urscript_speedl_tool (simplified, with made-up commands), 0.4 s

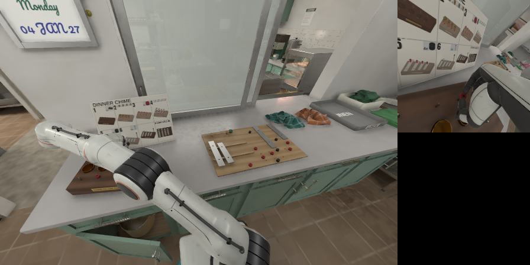R -427 558 476, 3 100 1, 67 -3 75, 6, tips 25 45 155, 25 83 156, 9 62 96, -14 59 85, -30 57 77. Base. Camera 1563, 0 64 77, 100 0 0

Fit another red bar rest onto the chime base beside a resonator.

speedl(in_tool([-0.001, 0.000, 0.021, 0.00, 0.00, 0.00]), a=5)
rq_move(255)
set_thumb([0.000, 0.000, 0.000])
set_index([0.000, 0.000, 0.000])
set_middle([0.000, 0.000, 0.000])
set_ring([0.000, 0.000, 0.000])
set_little([0.000, 0.000, 0.000])
set_base([0.000, 0.000, 0.000])
